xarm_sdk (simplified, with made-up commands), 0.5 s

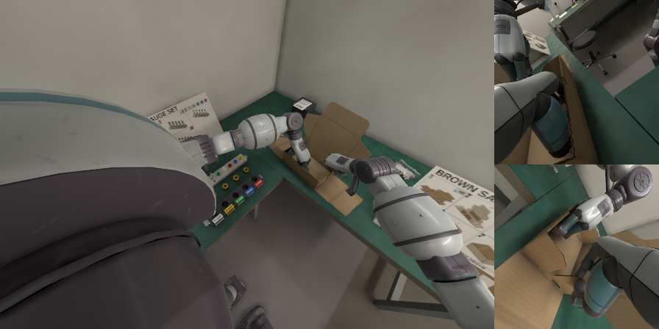R 730 124 864, 47 -3 -88, 8 100 1, 0, tips 24 47 133, 28 66 136, 9 56 79. L 648 277 803, -1 0 -100, 4 100 0, 13, tips 23 -35 132, 26 -82 134, 9 -54 90. Base. Camera 108 55 1514, 40 46 -79, 75 -66 0
right.set_servo_cartesian([729.8, 123.6, 863.5, 179.5, 28.1, 175.2])
right.set_gripper_position(0)
right.move_thumb(23.7, 47.5, 132.5)
right.move_index(27.8, 65.7, 135.8)
right.move_middle(8.7, 55.7, 78.9)
left.set_servo_cartesian([648.0, 276.7, 802.7, -179.9, -0.6, 177.8])
left.set_gripper_position(95)
left.move_thumb(23.5, -34.6, 132.1)
left.move_index(25.8, -82.1, 134.2)
left.move_middle(8.5, -54.4, 89.9)
base.move(0.0, 0.0, 0.0)

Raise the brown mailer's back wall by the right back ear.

right.set_servo_cartesian([728.7, 123.2, 846.4, 180.2, 28.3, 175.7])
right.set_gripper_position(3)
right.move_thumb(27.3, 67.1, 121.9)
right.move_index(32.1, 45.8, 121.5)
right.move_middle(8.8, 55.0, 79.5)
left.set_servo_cartesian([666.8, 289.8, 910.3, -179.7, -0.5, 181.1])
left.set_gripper_position(119)
left.move_thumb(23.8, -31.9, 132.8)
left.move_index(25.5, -85.3, 135.2)
left.move_middle(8.6, -54.4, 93.0)
base.move(0.0, 0.1, 0.0)
